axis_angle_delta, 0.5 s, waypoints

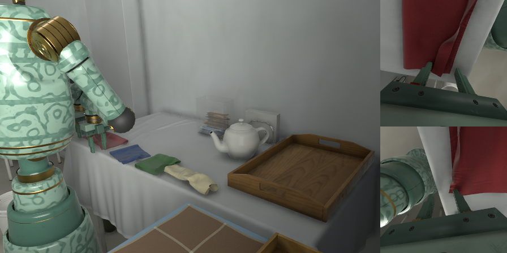R 264 3 14, 0 0 -100, 100 -1 0, 46. L 323 222 18, 1 0 -100, -100 0 -1, 56. Base. Camera -334 -1142 495, 68 66 -31, 69 -72 -5

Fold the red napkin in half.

right position: 0.0 0.0 -0.1; rotation: 0.01 0.99 0.15 0.2
left position: -2.3 -0.1 0.0; gripper: 5.1
base: 0.0 0.0 0.0
